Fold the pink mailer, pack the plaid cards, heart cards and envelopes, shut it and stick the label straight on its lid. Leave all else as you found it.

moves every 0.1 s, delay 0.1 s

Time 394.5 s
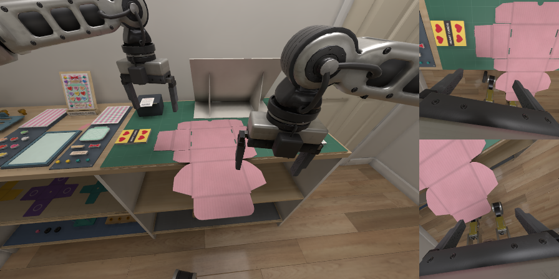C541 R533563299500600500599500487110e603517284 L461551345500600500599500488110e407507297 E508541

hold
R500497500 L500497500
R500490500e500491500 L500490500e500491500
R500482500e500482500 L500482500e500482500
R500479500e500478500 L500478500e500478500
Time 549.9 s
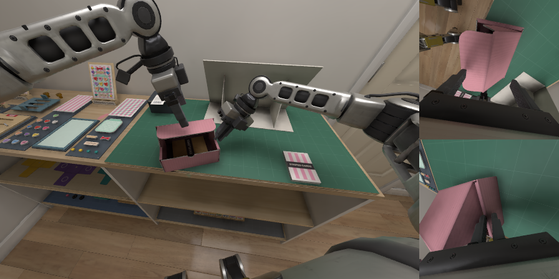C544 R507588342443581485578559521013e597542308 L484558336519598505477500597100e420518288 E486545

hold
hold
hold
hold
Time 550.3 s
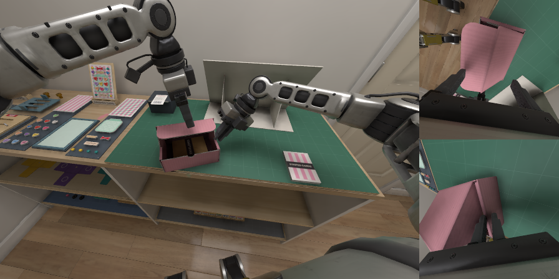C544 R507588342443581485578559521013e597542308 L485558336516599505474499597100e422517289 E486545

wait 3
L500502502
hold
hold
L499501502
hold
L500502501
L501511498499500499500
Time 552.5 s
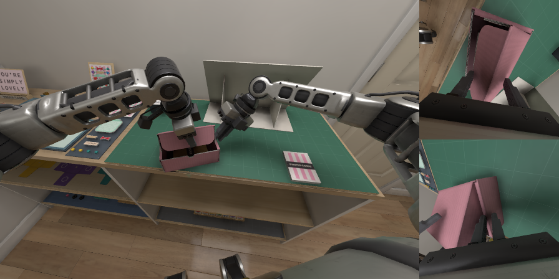C544 R507589342443581486578559521013e597541308 L486577335509593535473468591058e417543286 E486545

L500512499506499502496e505529495
L500515496502499501500e503522495
L501516494496500499512
L502515492491501498500
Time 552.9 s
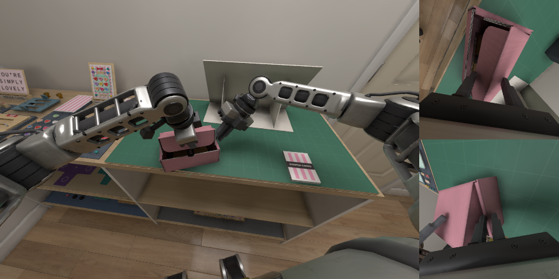C544 R507589342443581486578559521013e597541309 L486581333507591542473461588060e418551284 E486545

L502512490488501497507
L503514488487501497500
L503516488488501498500
R503503500 L502516490491501498500
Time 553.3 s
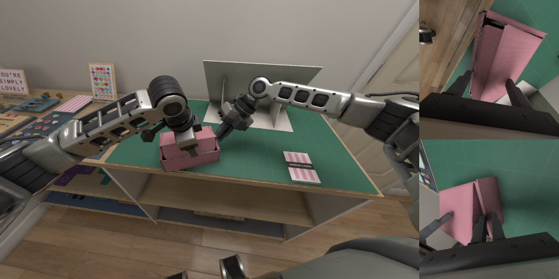C544 R507589342443581485578559521013e597541308 L487585329511595528472475593076e419553284 E486545

R506494501 L502515492493501499500
R508486502 L501513495494501499503
R507480502 L501508497
R505487501 L501506498
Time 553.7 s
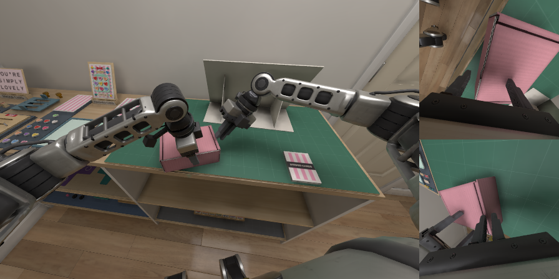C545 R510585342444582485579557521012e598539307 L488589327512597522473482595079e419556283 E486545

L501504498498500500500
hold
R500500501
L499502498499500499497
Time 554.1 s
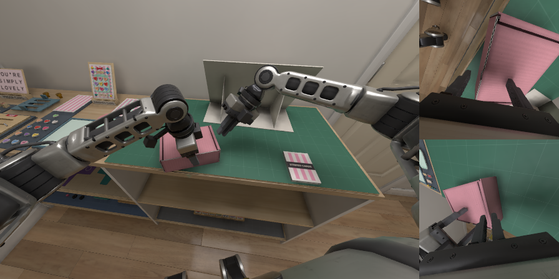C545 R511583342445582486579557521012e599539307 L488590327512597522473481594079e419556283 E486545

L488488498503500500500
L474473499508500502494
L466469511514500503500
L466477523517501504492e473485490
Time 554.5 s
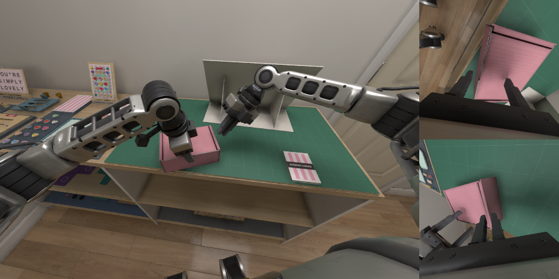C545 R511582343445582485579557521012e599539307 L481582327511595531473473592070e412552280 E486545

L467484531518502504500
L468487533518502504493
L469489534518502505500
L469490534518502505495
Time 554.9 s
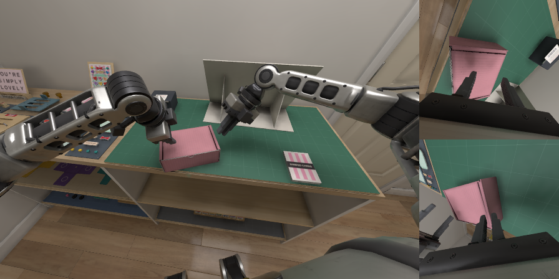C545 R511582343445582485579557521012e599539307 L467575340506584554478448583055e402549275 E486545

L471492534519502504500e483500485
L473494535519502504497e486502486
L475498535519503504500e490506487
L478502536519503503500e493511488
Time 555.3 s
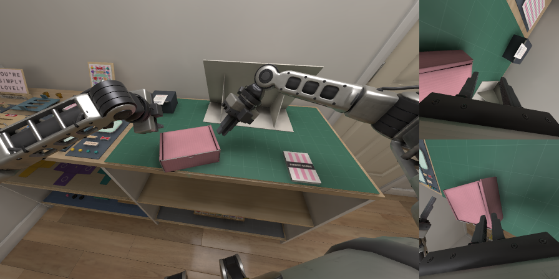C545 R511582343445582486579557521012e599539307 L454572354503566575485426566047e397550269 E486545

L479504536519503503500e496513490
L480504536519503503496e501519492
L481505536519503503500e507527492
L481505536519503503500e515534494
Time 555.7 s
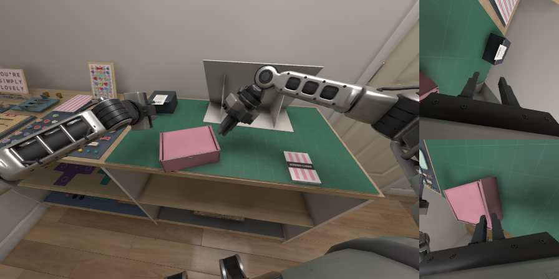C545 R511582343445582486579557521012e599539307 L444574372504540591493409540043e397558265 E486545

L482506536519502503500e522536496
L483509536519501503497e530538499
L488518534518501503500e544543501
L493528530516501502500e557542503
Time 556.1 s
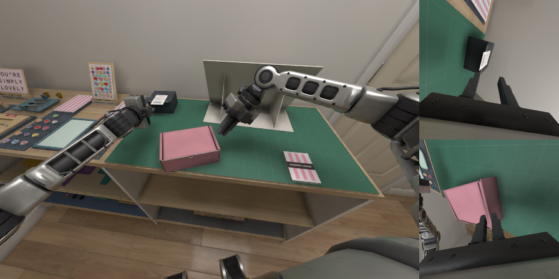C545 R511582343445582486579557521012e599539307 L437576385505517598498402517040e409574265 E486545

L498529518510500501500e546529502
L501521505e525515500
L501508500e509506499
Le503502500
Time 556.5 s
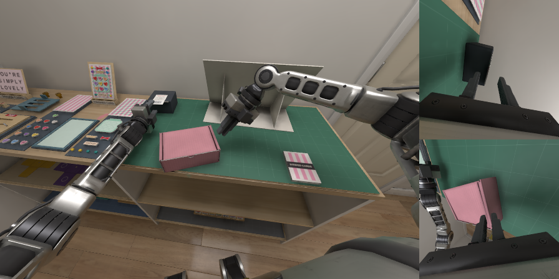C545 R511582343445582485579557521012e599539307 L436586391506506600500400506040e422582265 E486545

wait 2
L500500500
hold
L500500500
L500499499
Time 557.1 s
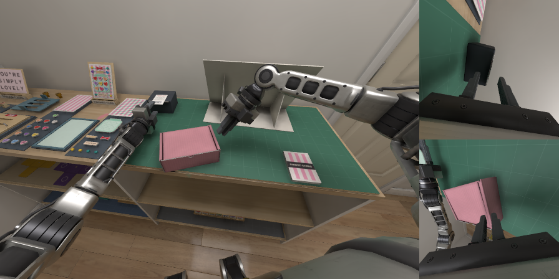C545 R511582343445582485579557521012e599539307 L436586391505506600500400506040e422582265 E486545

hold
hold
hold
L500500509500500500491
L501500518500500500482
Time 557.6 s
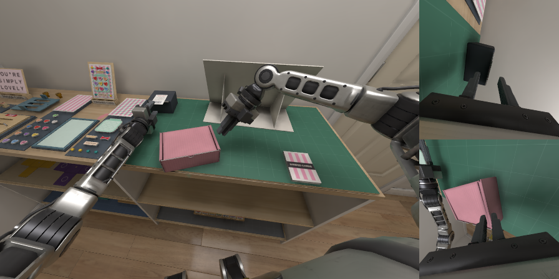C545 R511582343445582486579557521012e599539307 L436586391505506600500400506038e422581266 E486545

L503499523
L503500521500499501500
L502500512
L501501504500500500500
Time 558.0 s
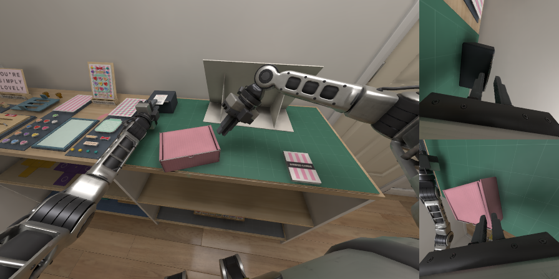C545 R511582343445582485579557521012e599539307 L437586400505506600501400506022e430577274 E486545

hold
hold
L501500499500500500478
hold
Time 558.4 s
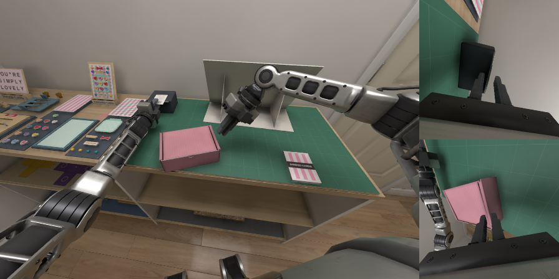C545 R511582343445582485579557521012e599539307 L437586400505505600500400505022e430577274 E486545

L500501500
hold
L499500499
L499496495
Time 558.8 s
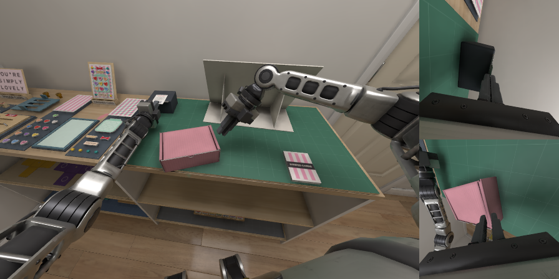C545 R511582343445582486579557521012e599539307 L437586400505505600500400505000e430577274 E486545

L498491491
L499487488
R500498500 L500487487
R498487501498503498500 L505486480500499500500
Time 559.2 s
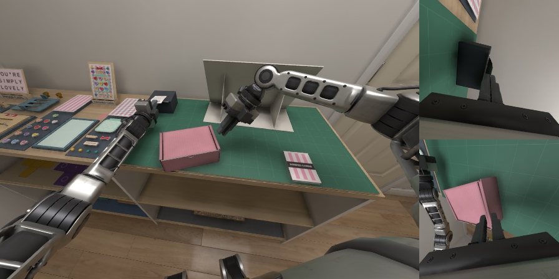C545 R511582343445582485579557521012e599539307 L437582396505505600500400505000e423578270 E486545

R496476501496507497503 L509484472500498500500
R493479502494511496500 L511483468500498500500e484510479
R492490502493514495495 L512484467500498500500e487508480
R492496503492516494500 L513485468500497500500e491509482
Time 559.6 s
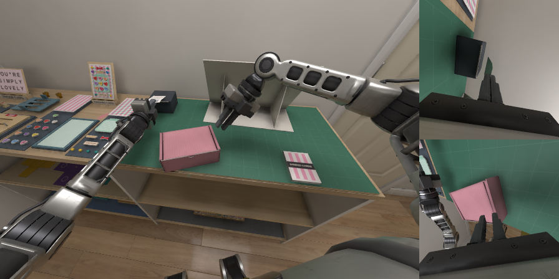C545 R508575343447584487584554508015e596535310 L441575385502506600500400506000e416582261 E486545

R492497503493516494500 L514486468500497500500e495509483
R492498503493515495500 L516489468499497500500
R492498503493515495500 L518491468499497500500
R492500503493516495500 L520495469499496500500
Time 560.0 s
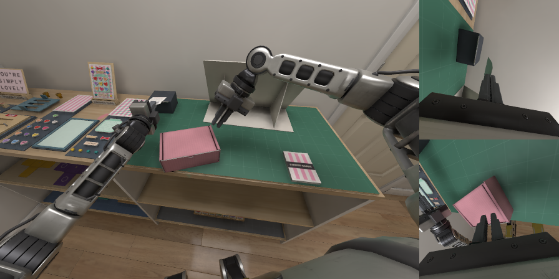C545 R505574344451587489587547482009e592533312 L447570371498507600500400507000e415586254 E486545

R492500503493516495500 L521498470498496500500e512513489
R492499503494516495503e490491505 L523500471498496500500e514512491
R492499503494516495503 L523501471498495500500e516512491
R491499503494516496495 L523501470498495499500e519512490
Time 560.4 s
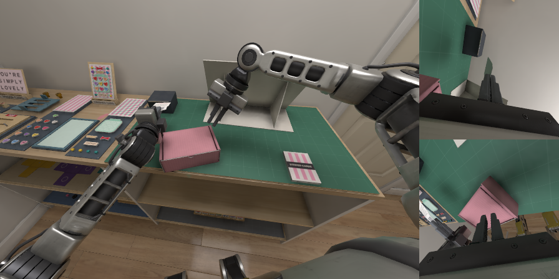C545 R502573346456589492583537458012e588529315 L457570358492510599499400510000e422592249 E486545

R492500503494516496494 L523501470498496499500e520512490
R492500503495516496500 L523500471498496500500e522512490
R492500503495516495500 L523501471499495500500e524511491
R492500503495517496500 L525502472499495500500e525509491
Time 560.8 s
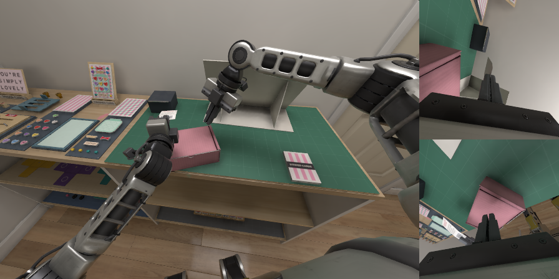C545 R498573347460591494572527436003e583527317 L467570345485513598498401512000e431597245 E486545

R492500503495517496495 L527505474499496500500e526508491
R492500503495517496500 L529510479499496500500e528507492
R491500503496517496500 L530514485499496500500e528506493
R492499503496517496500 L531517490500496500500e527503495
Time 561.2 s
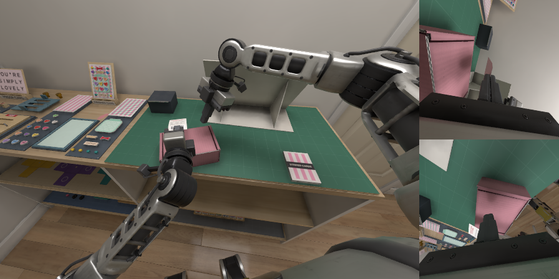C545 R494573348465594497555518418000e578525318 L479573335479514597497401514000e442600242 E486545

R492499503496515497500 L530517492500497500500e521500501
R495500502498510498500 L519511496500498500500e511499504
L506504499
hold
